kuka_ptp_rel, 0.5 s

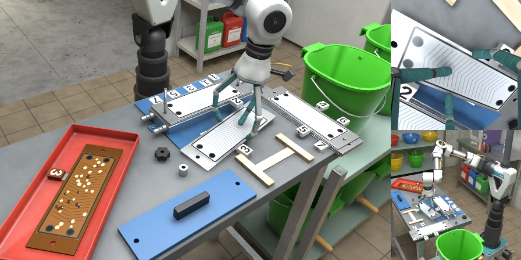R joints 122 40 -122 105 106 -77 145, 594 -227 23, -5 -8 -100, 2 -100 8, 59, tips 0 -14 193, 46 10 199, -46 12 199. Torso joints 284. Base. Camera 987 -840 587, -51 58 -63, 72 69 7

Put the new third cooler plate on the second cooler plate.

PTP_REL {A1 -0.05, A2 -0.61, A3 0.53, A4 -1.85, A5 0.64, A6 -0.77, A7 -1.16}
GRIP(43.8)
